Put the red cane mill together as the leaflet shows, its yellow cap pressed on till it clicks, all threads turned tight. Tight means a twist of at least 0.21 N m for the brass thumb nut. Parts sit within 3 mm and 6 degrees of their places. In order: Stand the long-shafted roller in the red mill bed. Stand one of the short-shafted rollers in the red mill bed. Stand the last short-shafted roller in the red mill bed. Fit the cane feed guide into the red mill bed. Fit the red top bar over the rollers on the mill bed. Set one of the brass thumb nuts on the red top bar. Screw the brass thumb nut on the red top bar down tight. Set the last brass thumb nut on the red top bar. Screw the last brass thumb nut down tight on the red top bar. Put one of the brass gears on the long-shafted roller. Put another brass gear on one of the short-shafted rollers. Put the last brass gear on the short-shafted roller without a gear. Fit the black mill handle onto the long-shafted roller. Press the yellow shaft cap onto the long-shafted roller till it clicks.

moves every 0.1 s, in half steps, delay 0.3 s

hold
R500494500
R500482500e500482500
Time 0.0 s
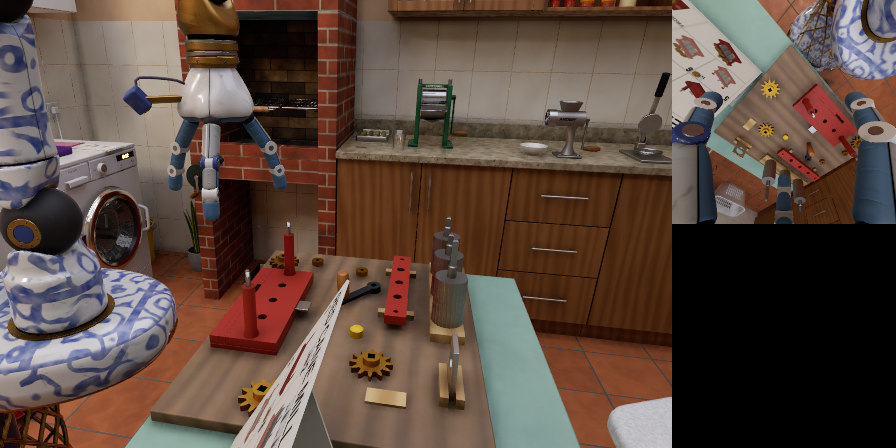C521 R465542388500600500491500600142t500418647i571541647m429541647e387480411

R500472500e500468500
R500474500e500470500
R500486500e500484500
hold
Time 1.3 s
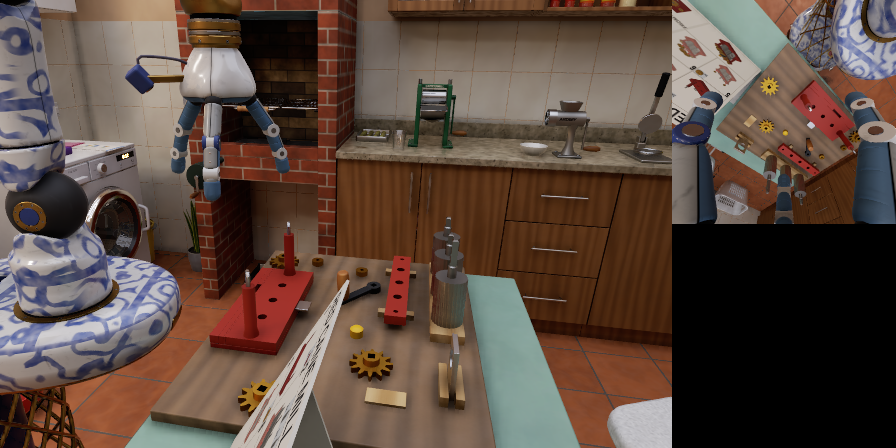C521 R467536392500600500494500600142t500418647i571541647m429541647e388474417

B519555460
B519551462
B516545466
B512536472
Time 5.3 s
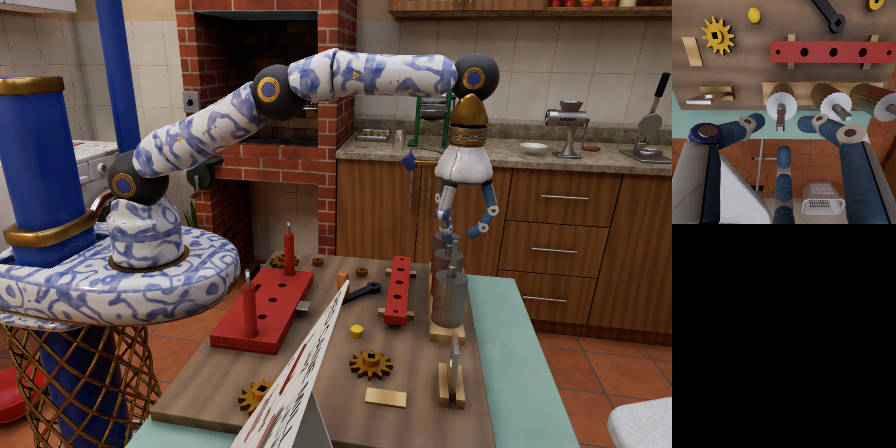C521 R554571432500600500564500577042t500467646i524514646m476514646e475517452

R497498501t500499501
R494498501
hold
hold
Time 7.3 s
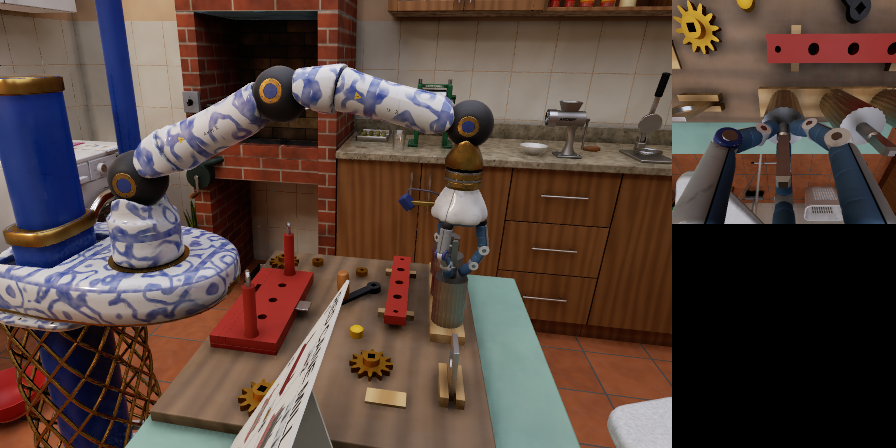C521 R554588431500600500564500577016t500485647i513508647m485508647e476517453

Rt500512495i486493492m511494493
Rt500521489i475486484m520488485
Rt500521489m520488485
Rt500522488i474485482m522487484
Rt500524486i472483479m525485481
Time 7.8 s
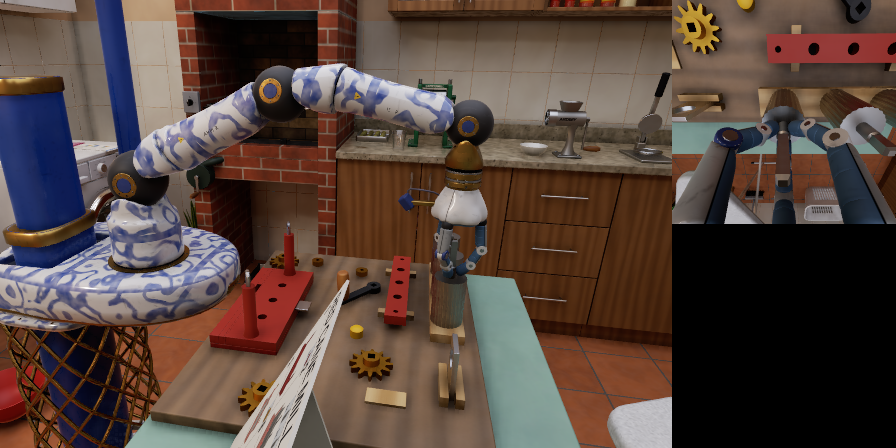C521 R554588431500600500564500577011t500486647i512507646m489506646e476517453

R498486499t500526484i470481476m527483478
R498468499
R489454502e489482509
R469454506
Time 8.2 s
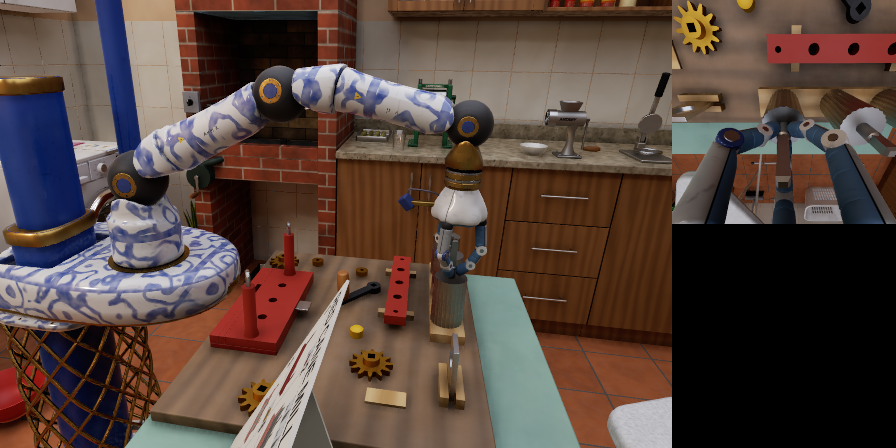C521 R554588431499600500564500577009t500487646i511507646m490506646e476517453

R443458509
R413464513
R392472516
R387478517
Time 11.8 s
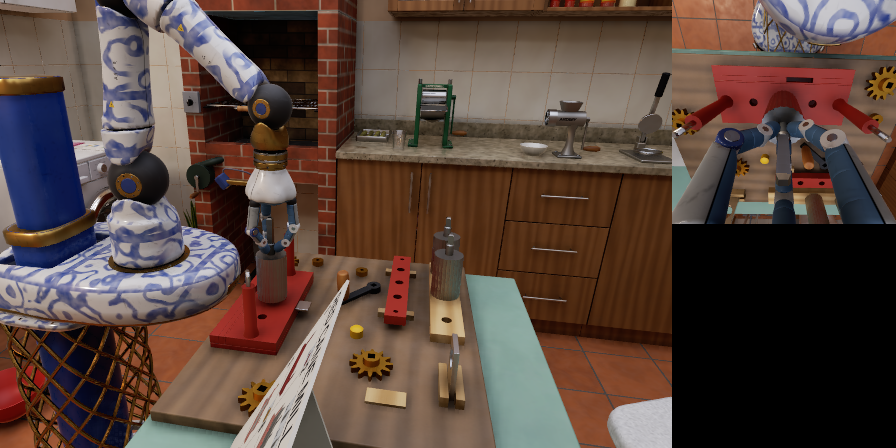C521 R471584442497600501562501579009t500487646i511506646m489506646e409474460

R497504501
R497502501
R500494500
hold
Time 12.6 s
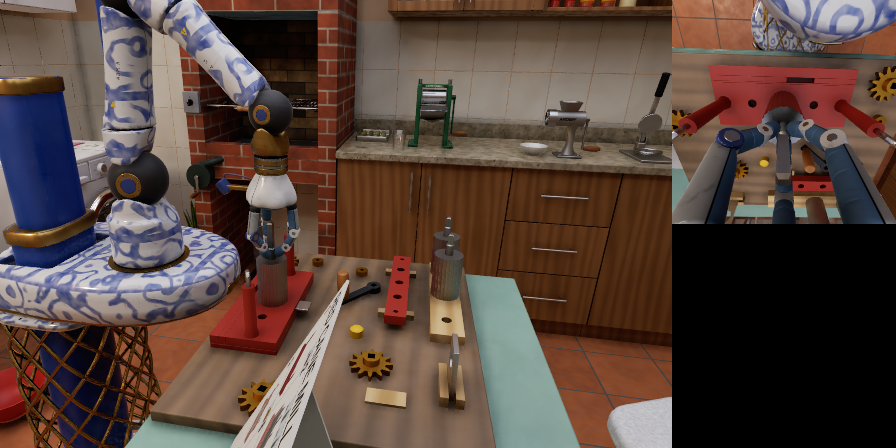C521 R471586442497600501562501579009t500487646i511506646m490506646e410475460

R497498501t500519490i479485485m519487486
R497496501t500506498i494495497m506496497
R498494499t500499500i501500500m499500500
R498490499i501500500m499501500
R498470499t500499499i501500499m499501499
R500448500t500498499i501501499m498501499
R513428506501502498500t500494500i505503499m495503500
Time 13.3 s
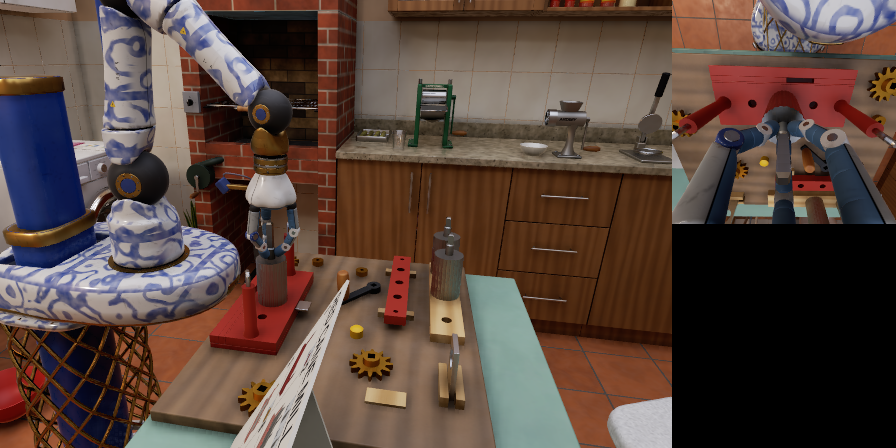C521 R471586442497600501562501579012t500485647i512507647m488507646e410474460

R531416514499506497500t500489500i511507500m490506501
R561428528499508497500i509506500m491505501
R590450538499510497500t500494500i506504500
R608472545501510498500t500498500m497502500
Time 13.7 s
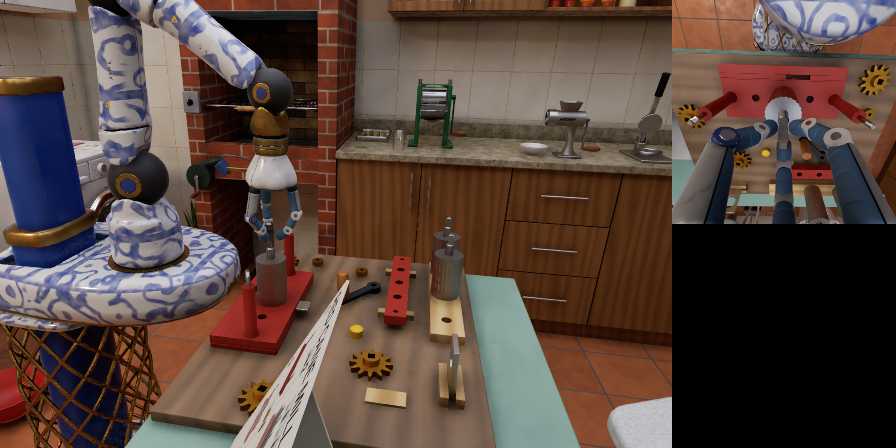C521 R472575443497600501562501578017t500482647i514508647m486508645e404474460

R611486547501510496500
R612496548501510496500
R612502548501510496500
R612508548502510494500
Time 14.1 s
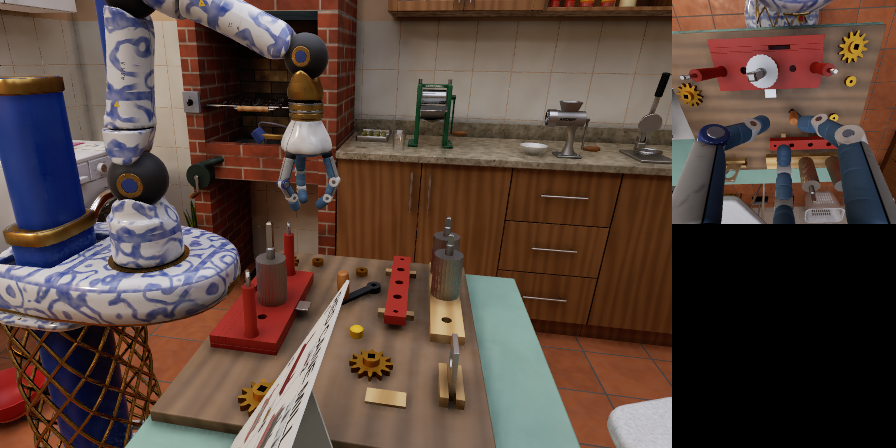C521 R490563450499600501567500574037t500473647i523513647m478513646e414475462

R611512547502510494500
R611516547500510493500
R612520548500510493500
R612524548502510494500
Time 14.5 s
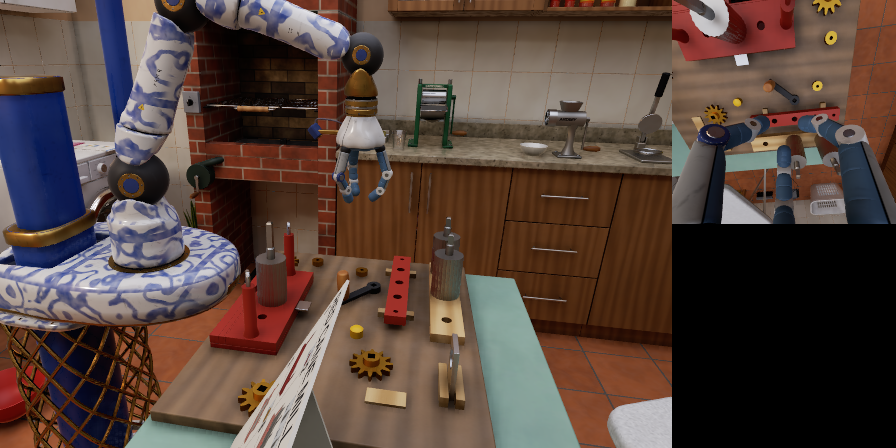C521 R515563461501600501573499568038t500473647i523514647m477513646e435481465

R611528547501510496500
R608532545501510496500
R598534541502508494500
R567536529502506494500
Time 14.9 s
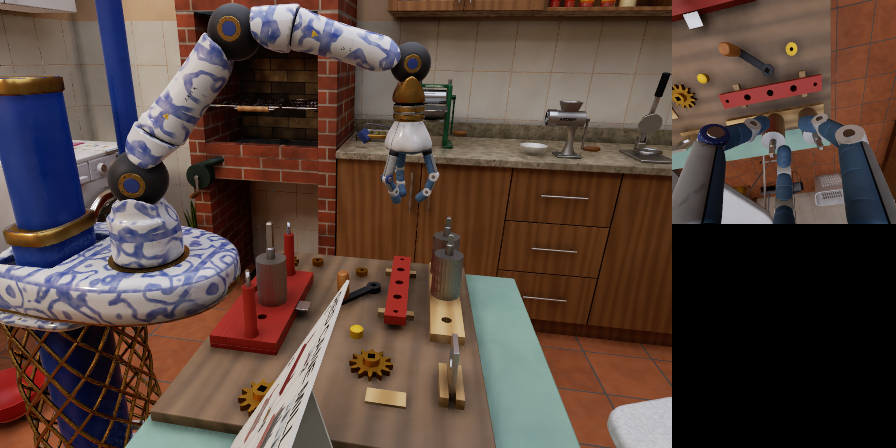C521 R540567471504600501578496563038t500473647i523514647m477513646e456493470

R536534518
R516522509
R506510502
R500504500
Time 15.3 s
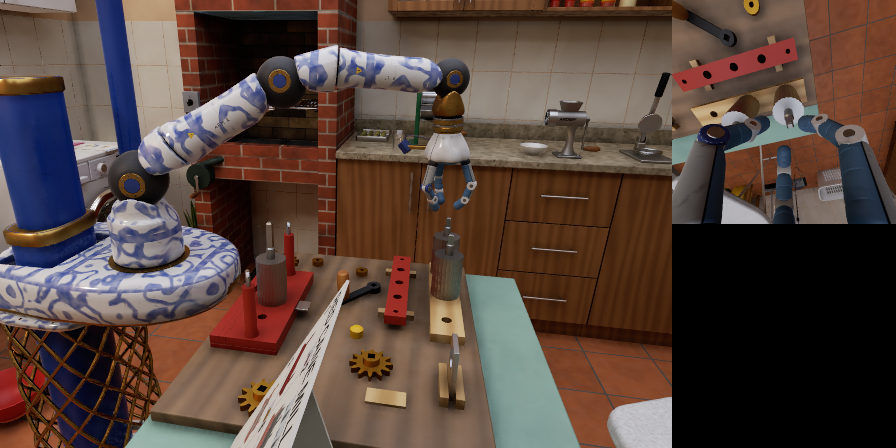C521 R560574479506600501581495558038t500473647i523514647m477513646e474515473

hold
hold
hold
R497516498t500505500i496497500m504498500
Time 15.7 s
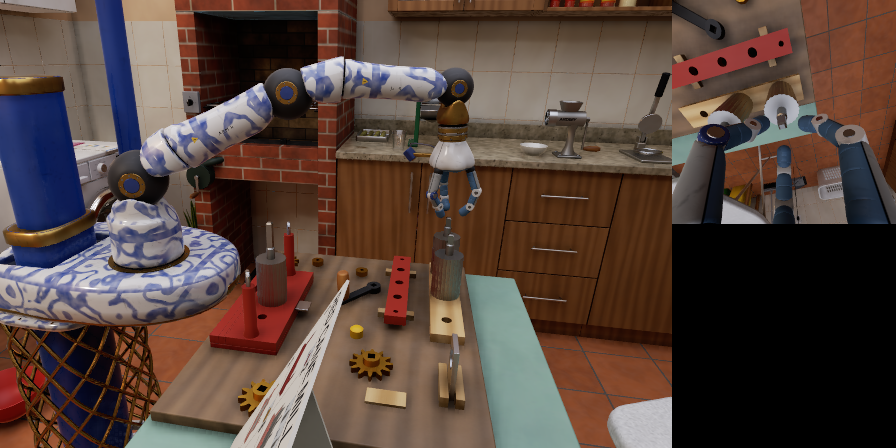C521 R562577480507600501582494557038t500473647i523514647m477513646e476518473

R497534498499500502500
R498542499t500505500i496497500m504498500
R500542500t500505500i495498500m504498500
R498530499t500505500i495498500m504498500
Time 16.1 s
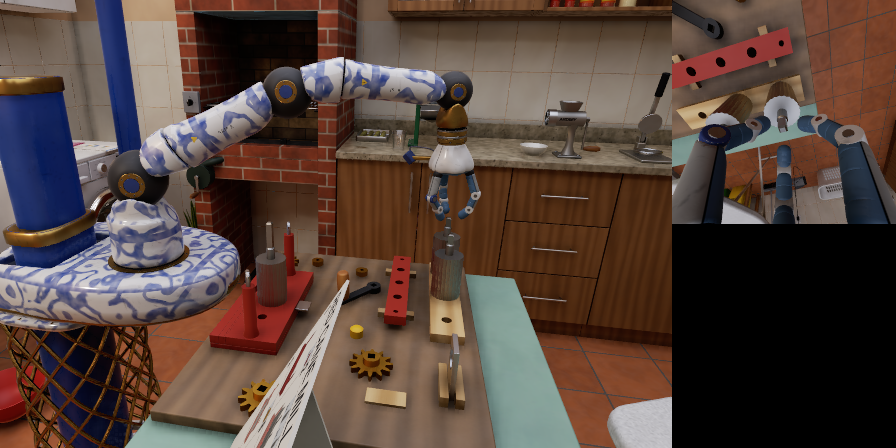C521 R562580480507600501582494557034t500475647i522512647m479513646e476518473

R497516501500500500500t500505500i495498500m504498500
R497506501t500505500i496497500m504497500
Rt500505500i496497500m504497500
Rt500505500i495497500m504497500
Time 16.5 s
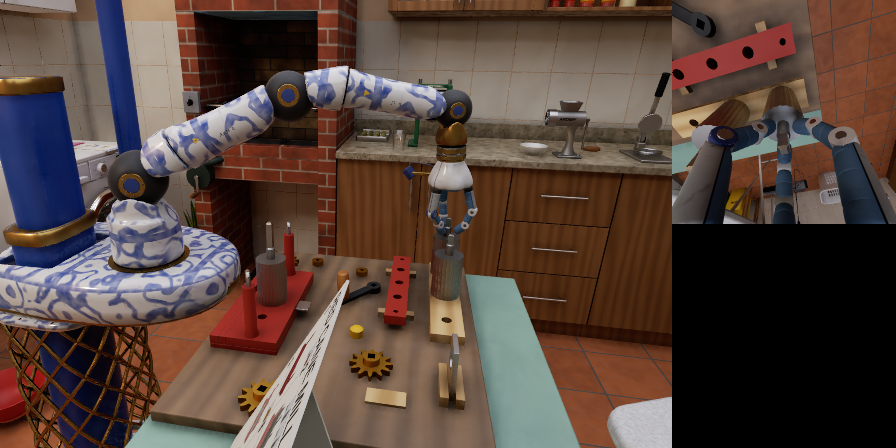C521 R562588480506600501582495557022t500482647i516510647m483510646e477519474

Rt500500499i495497500m504498500
Ri499500500m504497500
Rt500512495i488494493m511494494
R498500499t500522489i478488484m521488485
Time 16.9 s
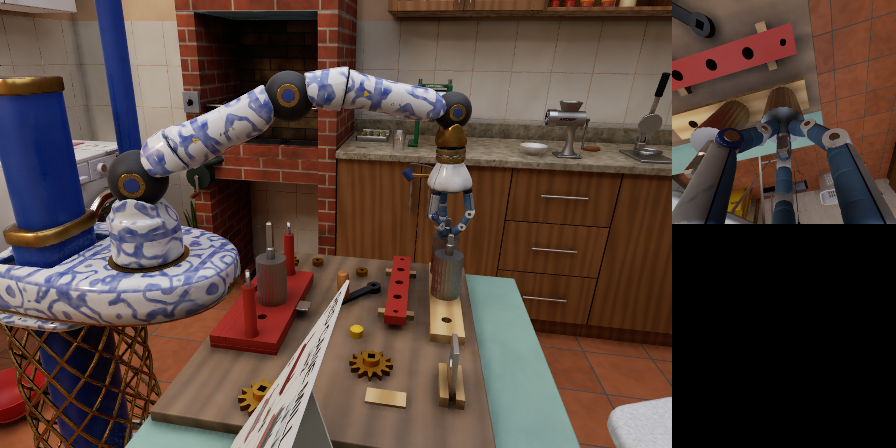C521 R562588480506600501582495557013t500485648i512507647m487507647e477520474

Rt500525487i474485480m525486481
Rt500526484i472483477m526484478
Rt500526484i471482476m527483477
R500494500
R500476500
R494458498
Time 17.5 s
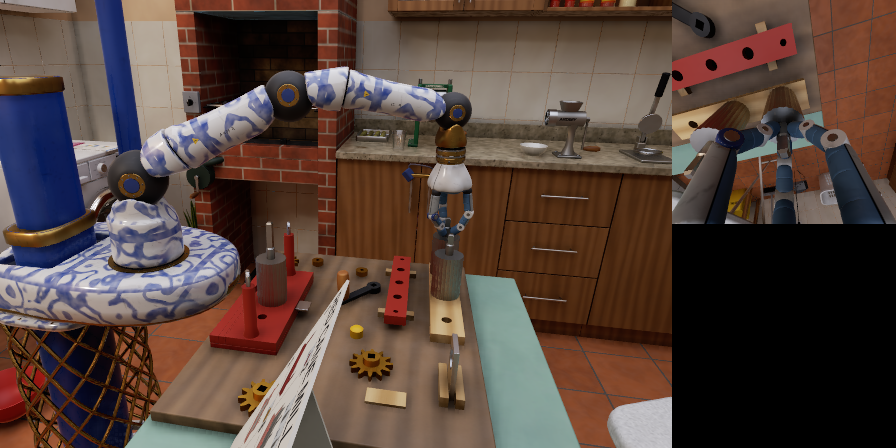C521 R562589480506600501582495557009t500486647i510506646m490507646e477519474

R473450493500498500500
R450446485500494500500
R419452476500492500500e430402500
R397458470500492500500
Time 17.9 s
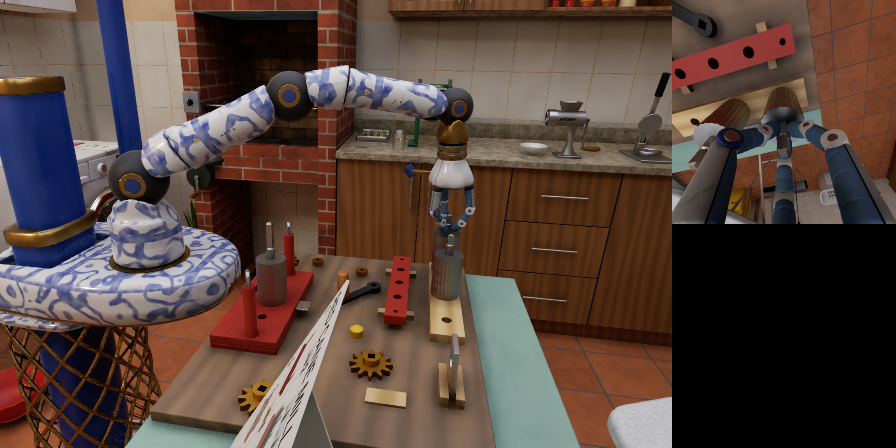C521 R562585480505600501582495558009t500486647i510506646m490507646e477519473

R385464467500492500500
R383470466499490502500
R383476466499490502500
R382480470501490503500i472481476m526482477
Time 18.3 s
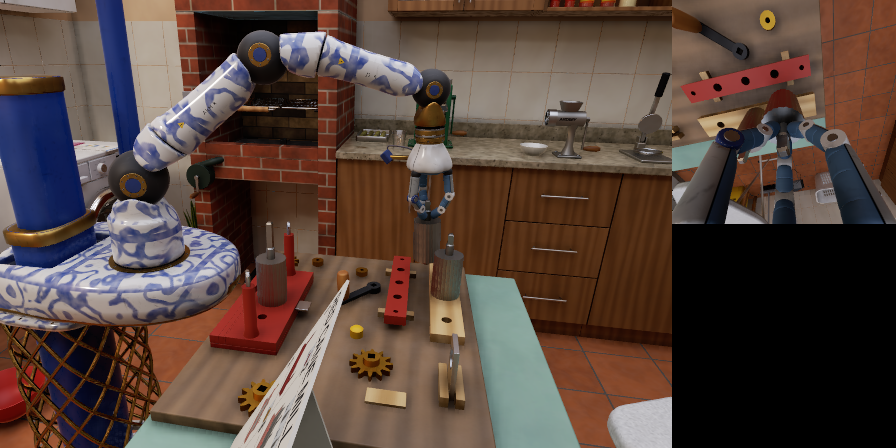C521 R547577475506600501579495562009t500486647i510506646m490507646e462499473

R382482470501490503500
R382486470498490503500
R381492472498490503500
R380500473499490502500
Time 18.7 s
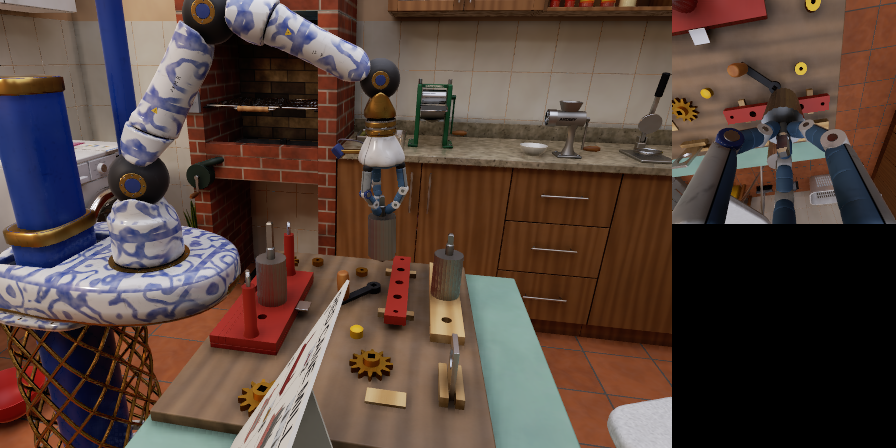C521 R521573468506600502574494567009t500486647i510506646m490506646e440483468

R381508476499490502500
R387516481501492503500
R408522485501492503500
R434522491
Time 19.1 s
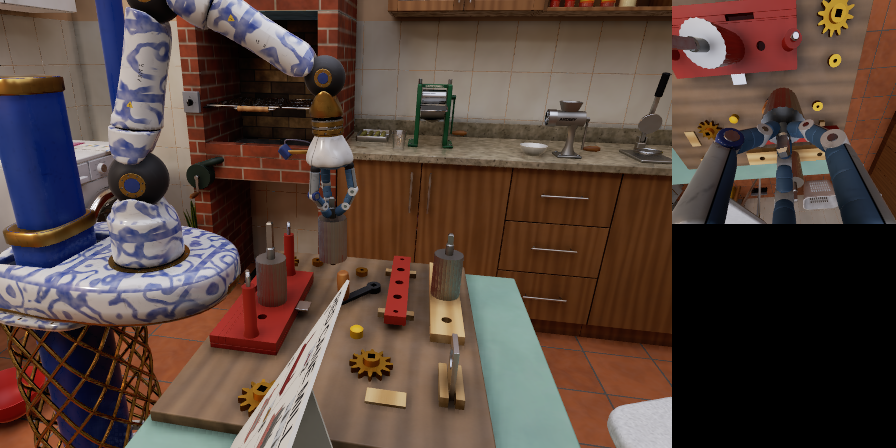C521 R496573461506600502568495573009t500486647i511506646m490506646e418475463

R466518496499498502500
R488512499
R497504501
R498498499
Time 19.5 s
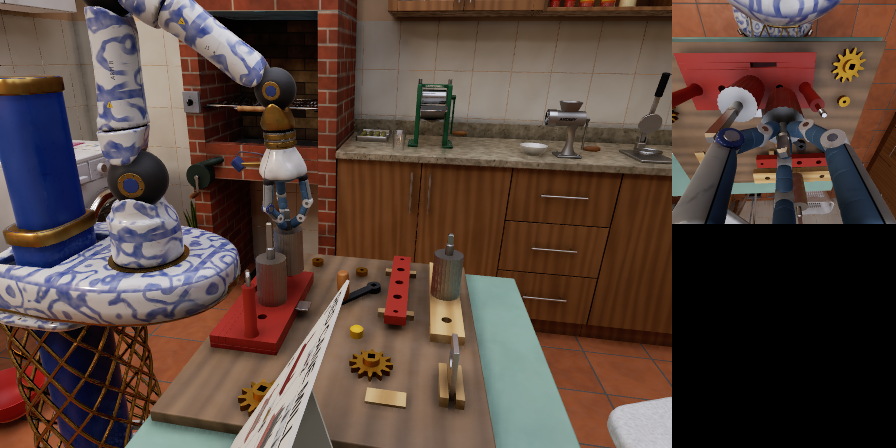C521 R476578458506600502564495576009t500486647i511506646m490506646e402474461

hold
hold
R497494501i472480476m525481478
hold
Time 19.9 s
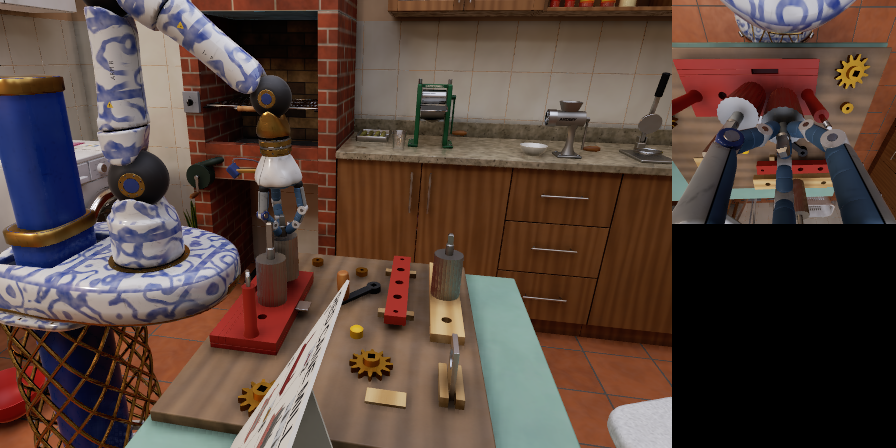C521 R475581458505600502564495577009t500486647i511506646m490506646e403474461

hold
R497496501
R494498501499500504500
R493500500500502507500
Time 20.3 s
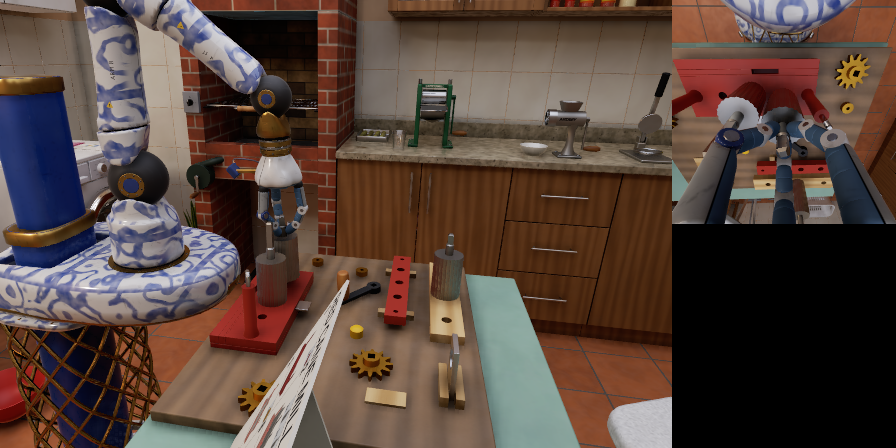C521 R475581458505600502564495577009t500486647i510506646m490506646e403474461

R493502500498504506500
hold
R496500499
R497502501
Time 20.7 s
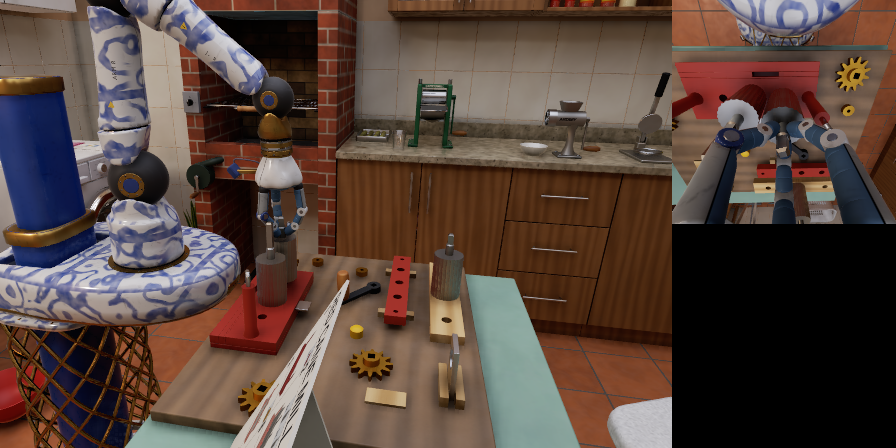C521 R474582458502600502565497576009t500486647i510506646m490506646e404474461

R497504501
R497506501
R498506499
R498504499
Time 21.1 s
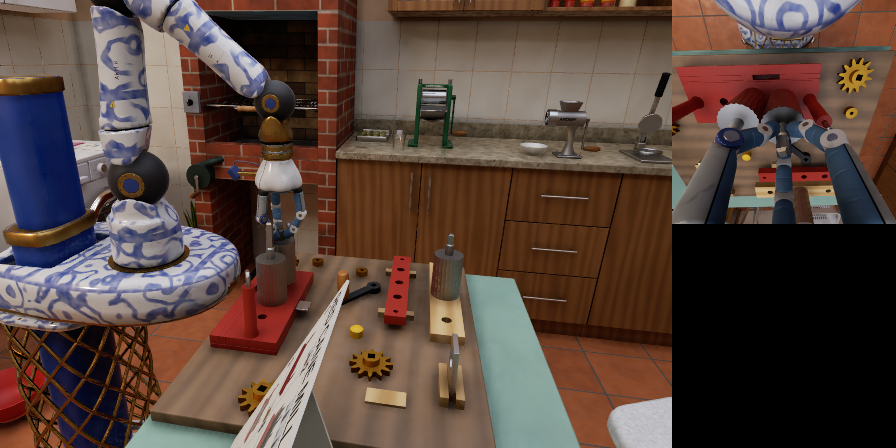C521 R474583458501600501566499575009t500486647i510506646m490506646e406474461

R497504501
R497504501
R497502501
R498494499
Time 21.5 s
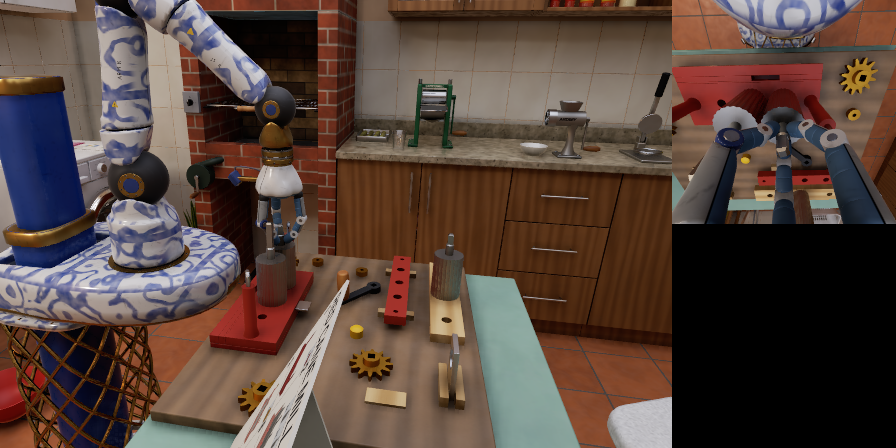C521 R474586458501600501566499575009t500486647i510506646m490506646e408474461

hold
Ri473480476m525481478
hold
hold
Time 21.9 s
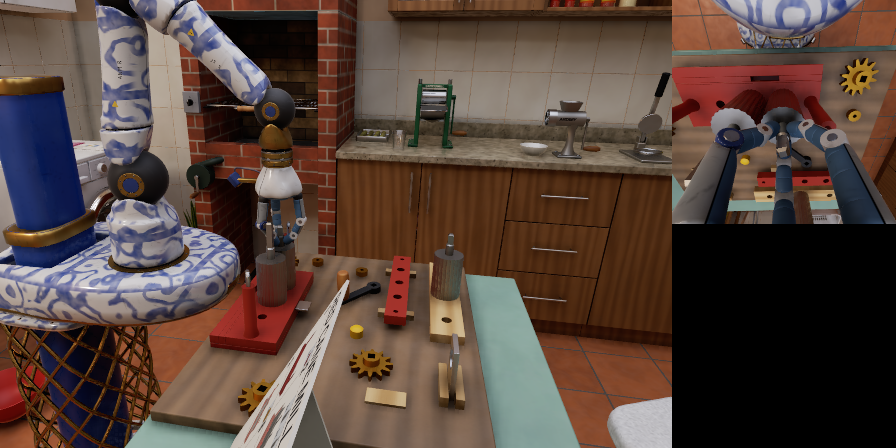C521 R473586458501600501566499575009t500486647i510506646m490506646e408474462

hold
R497498501t500514493i485489490m513490491
R497496501t500501500i499500500m501500500
R498494499t500499500i501500500m499500500
R498490499t500499500i501500500m499500500
R498472499t500498499i501500499m499500499
R503454499t500498499i501501499m498501499
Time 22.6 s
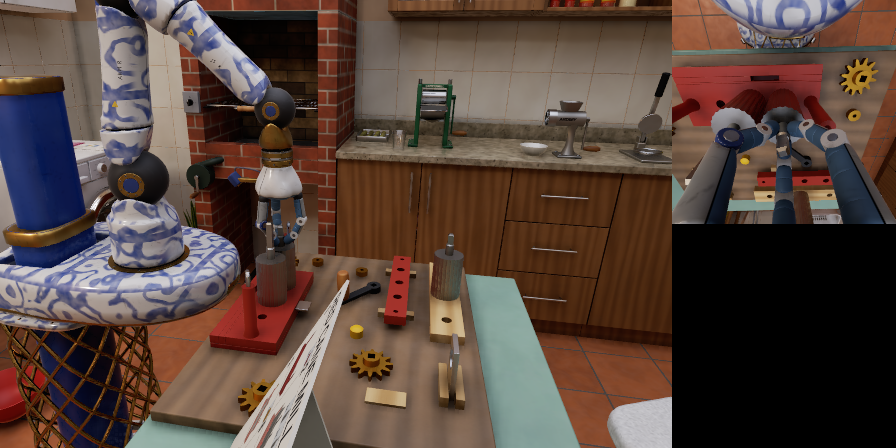C521 R473586458501600501566499575012t500485647i512507647m489507647e408474461

R527448499500504500500t500492499i507504499m493504500
R559452499502506501500t500490500i510506500m489506501
R587462497502508501500
R604474497500508500500
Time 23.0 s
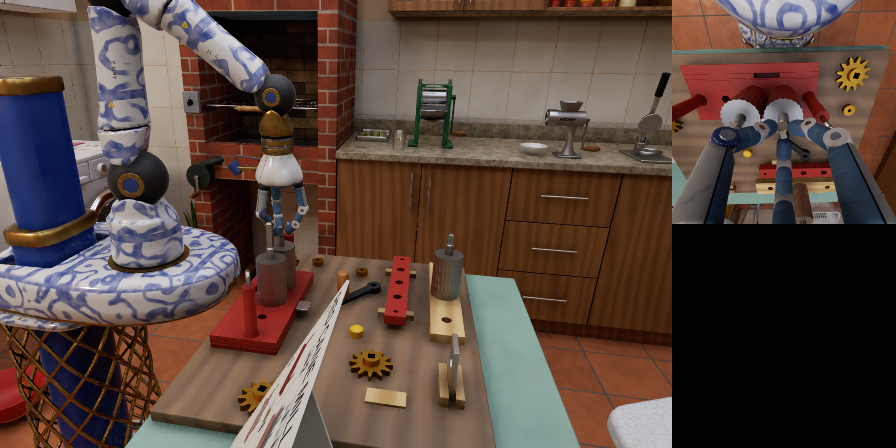C521 R475579458501600501566499575016t500482647i514507646m487507646e404474461

R612484497498508499500
R613490498498510499500i501501500m499501500
R612494497500510500500
R614498496501508498500
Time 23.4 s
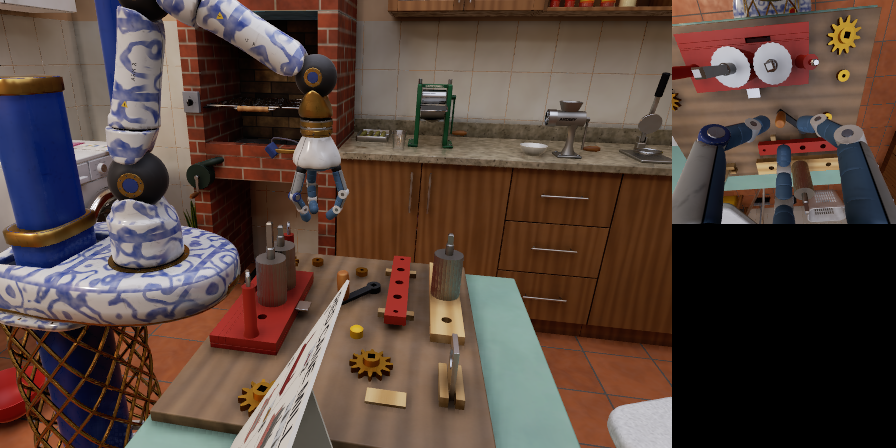C521 R495572457500600501570499571037t500473647i523513647m477513647e418475463

R614502496499508497500
R613504498499508497500
R613506498499510497500
R614510496499510497500
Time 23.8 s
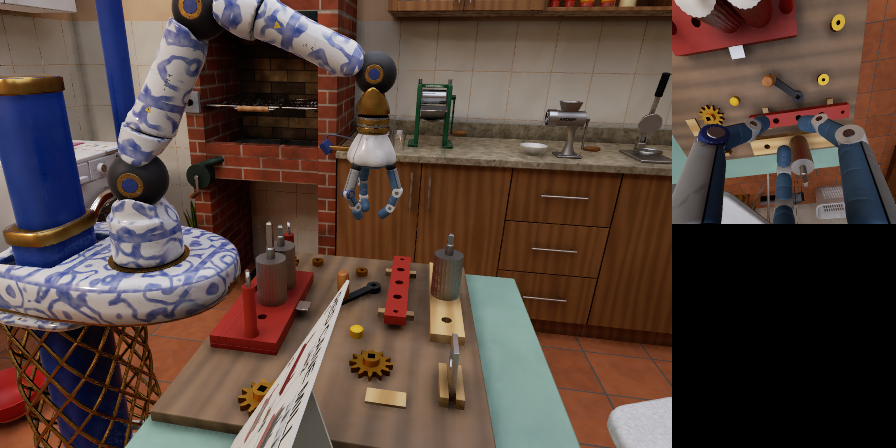C521 R520571456499600501575500566038t500473647i523513647m477513647e440483465

R609514497499508497500
R596518498499508497500
R564524498
R534526499499502497500
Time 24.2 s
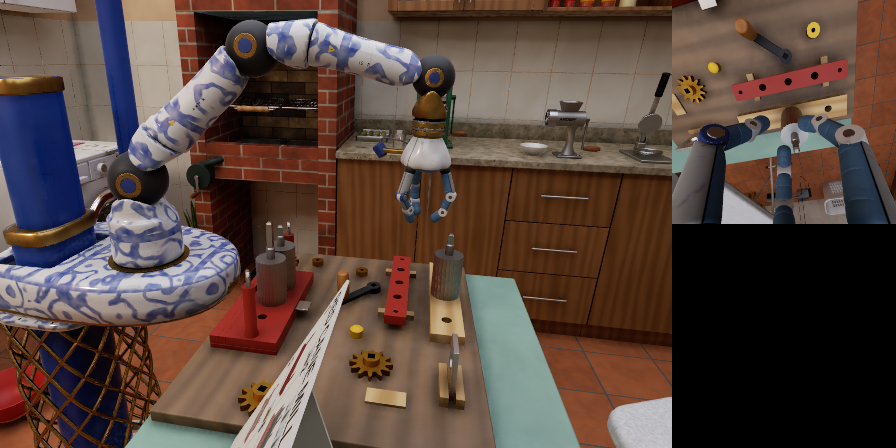C521 R545572456499600501579500561038t500473647i523513647m477514647e462498464

R513516499
R503510499
hold
hold
